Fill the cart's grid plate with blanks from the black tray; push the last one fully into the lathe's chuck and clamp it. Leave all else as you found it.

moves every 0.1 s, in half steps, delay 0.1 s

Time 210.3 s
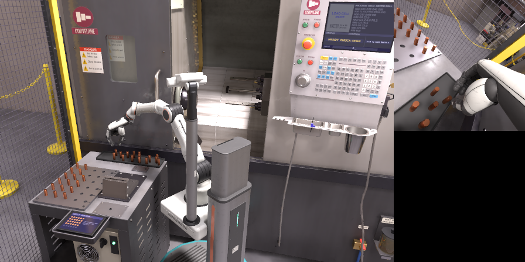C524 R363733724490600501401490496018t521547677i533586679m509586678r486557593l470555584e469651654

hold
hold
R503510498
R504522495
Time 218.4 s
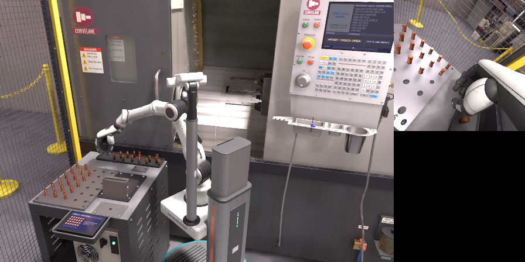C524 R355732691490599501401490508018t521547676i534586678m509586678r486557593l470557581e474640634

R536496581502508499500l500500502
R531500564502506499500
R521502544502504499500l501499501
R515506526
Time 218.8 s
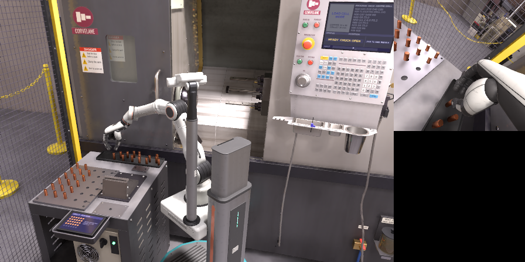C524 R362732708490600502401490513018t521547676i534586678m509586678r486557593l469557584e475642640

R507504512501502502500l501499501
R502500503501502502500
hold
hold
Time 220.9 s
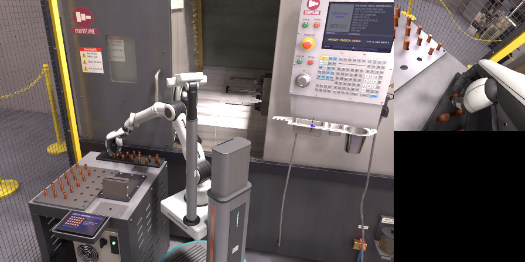C524 R363744709491600503401491513009t521550677i534581679m509581678r486557594l470555585e472644643

Rt500502499i500498499
Rt501507497i499497498m499496498r500500499l500500499
Rt501512495i498495497m499493496r500500496l500500496
R502496499t501511496m499494497l501500496
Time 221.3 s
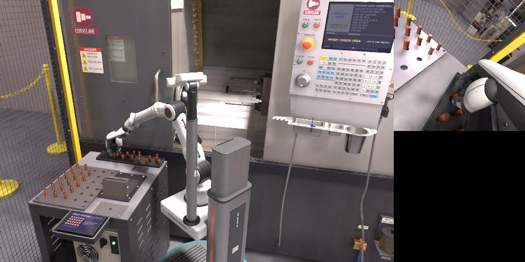C524 R363744709491600503401491513006t521552677i534579678m509580678r486557593l470555584e472644643

R502480499r500500496l501501496
R502462499t501510497m500495498r500500496l501501496
R499442496t501511497r500500496
R496430488r500501496l500501497
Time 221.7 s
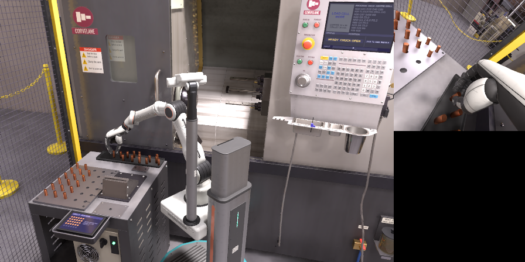C524 R363739708491600503401490513005t521553676i533578678m508580678r486557587l470556578e473643642

R484436469499498496500t501513496i499494498m500494497r500501496l500501497
R473456448500496493500t501514496i499493498m500493497r499501496l500501497
R458480424500496490500r499501496l500501497
R451494412499494488500
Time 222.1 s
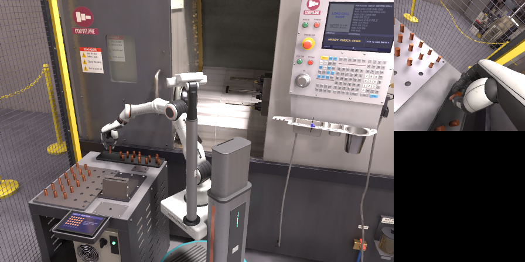C524 R358727700494600502401494512005t521553676i534578678m509580678r486558582l470558575e474641638

R447500407499494488500r500502498l500501498
R449500406497494490500
R452502409497494490500
R455510416498494491500r499502499
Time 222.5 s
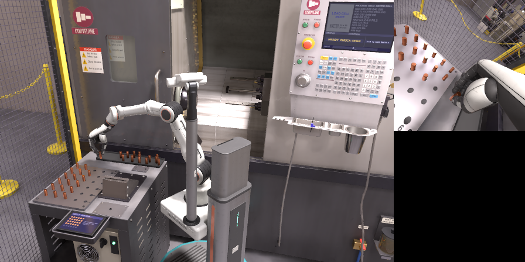C524 R347728679503600501400503507005t521553676i534578678m509580678r486560580l469559572e468642633

R467526440498496494500
R480542460498498497500
R491546482
R500536493
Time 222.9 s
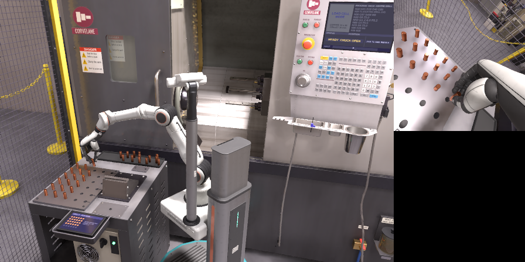C524 R340735667508600500400508505005t521553676i534578678m509580678r485561580l469559572e461646631

R504518499
hold
hold
R503498500
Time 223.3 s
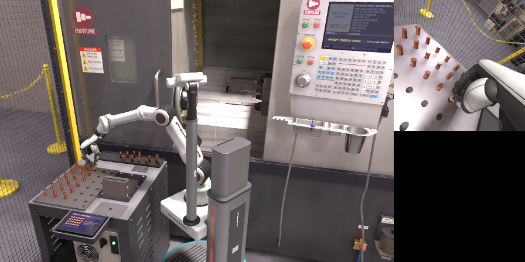C524 R340739667508600500400508505005t521553676i534578678m509580678r485561580l469559572e460646631

hold
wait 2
R504498502
hold
hold
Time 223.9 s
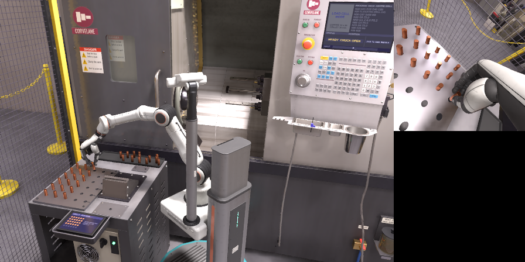C524 R340739667508600500400508505005t521553676i534578678m509580678r485561580l469559572e460646631

hold
R503502498
R505508496
R504510499
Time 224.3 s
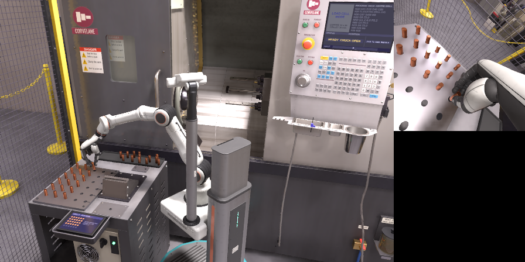C524 R340740667508600500400508505005t521553676i534578678m509580678r485561580l469559572e460646631

R501506502
R498504501
R500504500
R504504499500500507500
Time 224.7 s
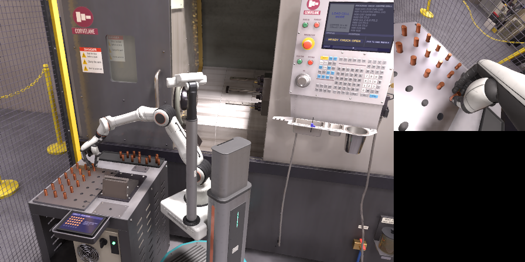C524 R340742667508600500400508505005t521553676i534578678m509580678r485561580l469559572e460647632

R512504499502500516500
R518506497501500522500
R519510498501500524500
R514508502500500517500
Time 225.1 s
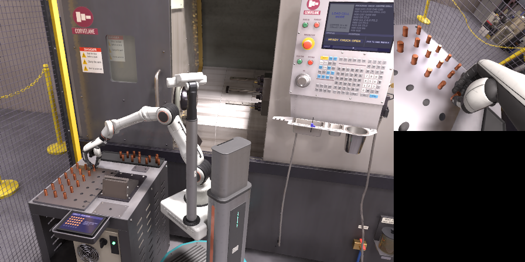C524 R341744667496600501400496505005t521553676i534578678m509580678r485561580l469559572e464644631

hold
hold
hold
Rt501510497i498494498m500494497
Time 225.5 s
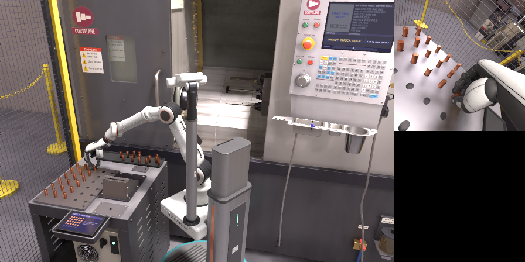C524 R342745667491600501401491505005t521553676i534578678m509580678r485561580l469559572e467642630

R503500498t500504499i499498499m500498499
Rt500499500i500501500m500501500
R503498500t500499500i500501500m500501500
R503484500t500498500i500502500m500502500
R503468500t500498500i500502500m500503500
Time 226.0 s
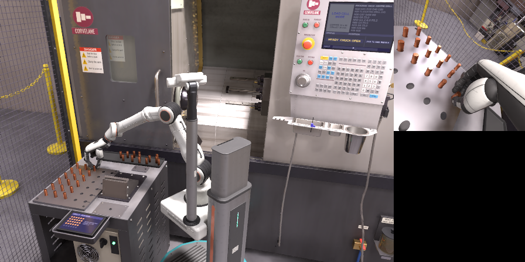C524 R342745667491600501401491505008t521551677i534580678m509581678r485561580l469559572e467642630

R505446504t500495500i500507500m500505500r500499502l500499502
R513438510500502500500t500496500i500506500r500500505
R528448524500506500500t500498500i500504500m500502500r500498505l501497507
R544468539500508500500r500497509l501499505
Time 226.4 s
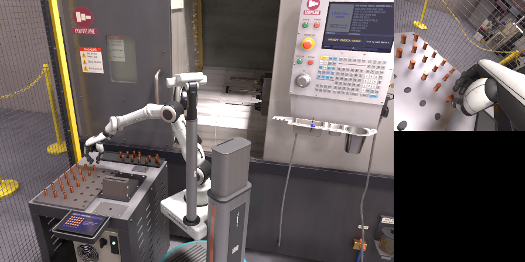C524 R343734669490600501401490506019t521547677i534586678m509587678r485560583l468558574e470640629

R559484556500510500500l502497505
R569494566500514500500r500501505l501498504
R576498571500514497500r500500503l501499504
R580498573500514497500r500500503
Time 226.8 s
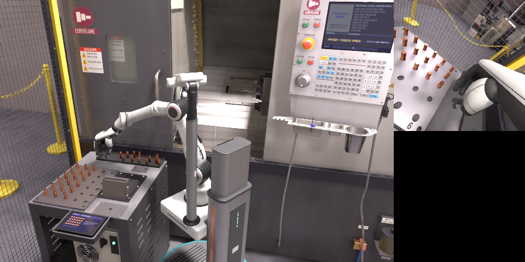C524 R356731681490599502402490515018t521547677i534586678m509587678r486558591l470554581e478637629

R576498571502514499500l501501502
R576498571502516499500r500499501l500501502
R567498562502514499500
R554500549502510499500
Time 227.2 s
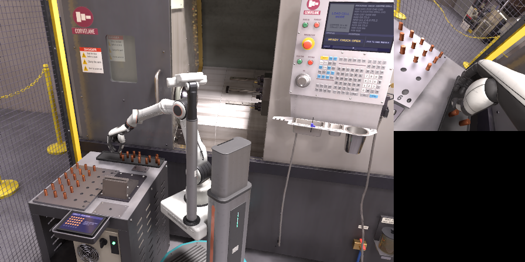C524 R373731697490599503404490526018t521547677i534586678m509587678r486557594l470555584e485635629

R539504536500506497500
R523506520500504497500
R512504509
R504500502
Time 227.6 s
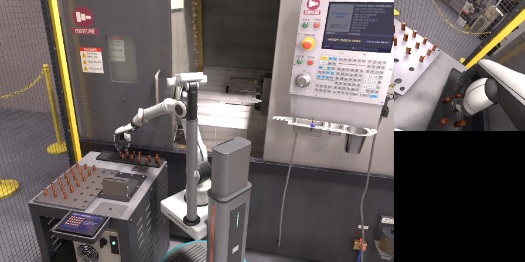C524 R380732704491600504405490530018t521547677i534586678m509587678r486557594l469556585e488635629

hold
hold
hold
hold
hold
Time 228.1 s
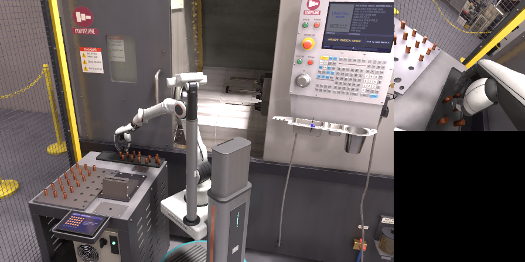C524 R380732704492600504405491530018t521547677i534586678m509587678r486557594l469556585e488635630

hold
R502498499
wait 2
R501510494
R500522493500502503500
R500534493
R501538494
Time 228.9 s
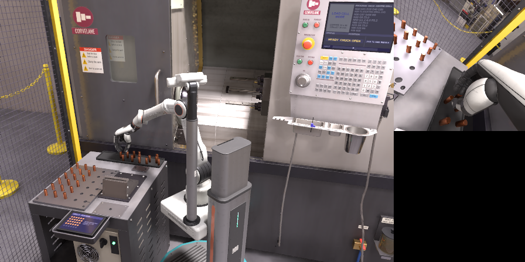C524 R379735703491600504405490531018t521547677i534586678m509587678r486557594l469556585e487635630

R502536496
R500528497t500503500i500497500m500497500
R502516499t500505500i500494500m500494500
Rt500505500
